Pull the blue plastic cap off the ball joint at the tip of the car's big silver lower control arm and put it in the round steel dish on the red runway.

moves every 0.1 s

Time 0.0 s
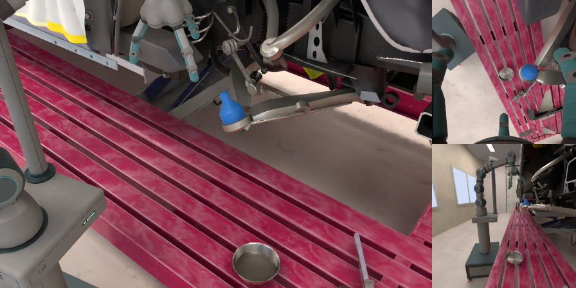C539 R474636512508599513600491500185t500394679i591553679m409553679e377590451

Rt500501500i499500500m501500500
Rt500512500i490494500m510494500
R501500500
R502502500500498499500t500510499i491495499m509495499
R504504501500497499500t500507499i491495499m509495499
R506505501500496498500t500506500i490494500m510494500
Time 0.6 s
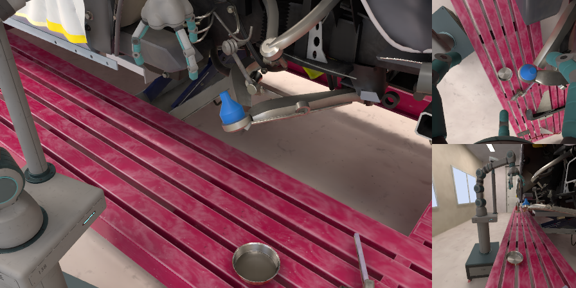C539 R475636513509599513600491503162t500409679i578545679m422545679e378590451

R507507501500495497500t500506500i490494500m510494500
R507507501500495496500t500506500i489494500m511494500
R507508502500495495500t500507500i490494500m510494500
R507508502501494494500t500508500i490494500m510494500
R507507501501494493500t500509500i490494500m510494500
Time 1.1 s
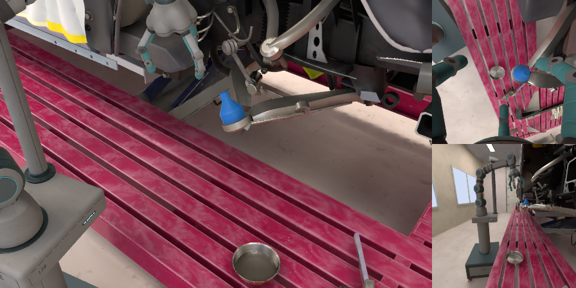C539 R479641514515598515598483513130t500419679i562536679m438536679e377590451

R507507501501495492500t500509500i490494500m510494500
R507508502500495493500t500509500i490494500m510494500
R507508502500495493500t500509500i490494500m510494500
R507508502500495493500t500509500i490494500m510494500
R507507502500495494500t500512500i490494500m510494500
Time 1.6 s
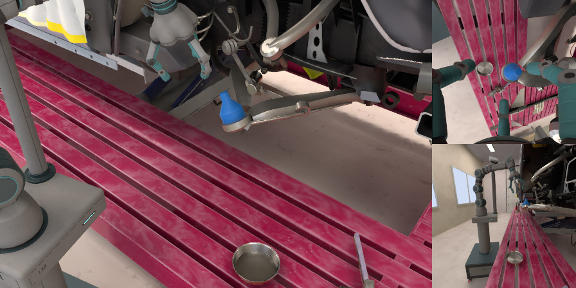C539 R484645514527595518593470522098t500434679i547527679m452527679e373590448

R508508502500495495500t500512500i489494500m511494500
R508508502500495495500t500512500i491495500m509495500
R508507502499494496500t500512500i495498500m505498500
R507507502499494497500t500512500i497498500m503498500
R507508502498495498500t500501500i498499500m502499500
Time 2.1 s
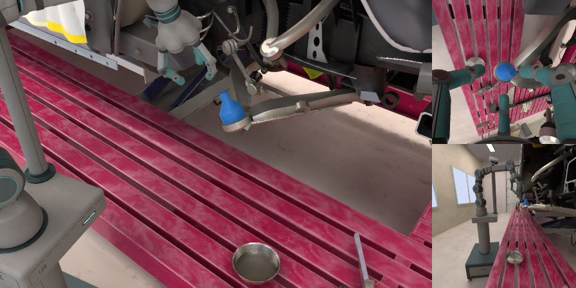C539 R488649516532593520587463532068t500453679i536521679m464521679e373590448

R508508503498495498500t500508497i486492495m514492495
R508508504498495498500t500505500i499500500m501500500
R508507503497495498500t500511498i490494496m510494496
R508507503497495498500t500501501i507504502m493504502
R508507503497495498500t500499501
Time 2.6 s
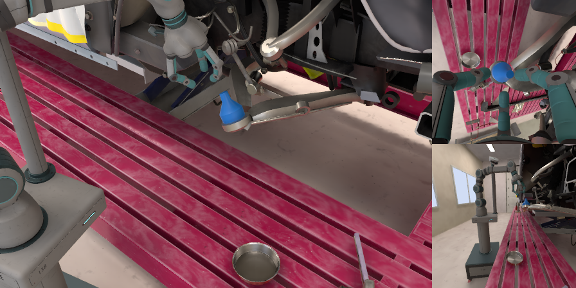C539 R493654517533593518582462543049t500462677i528516676m472516676e377590451

R508507503497495498500
R508507503497495499500
R508507503497495499500
R508507503497495498500
R509506503497495498500
